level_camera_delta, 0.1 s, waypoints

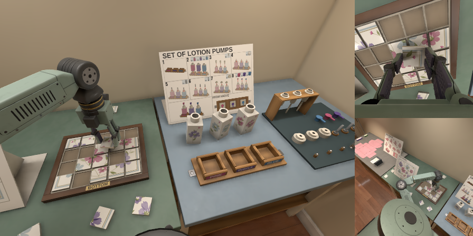R -241 438 371, 0 100 -1, 100 0 -2, 47. Base. Camera 513, 0 68 74, 100 0 0

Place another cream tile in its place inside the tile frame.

R540510567501476500496 B500500500
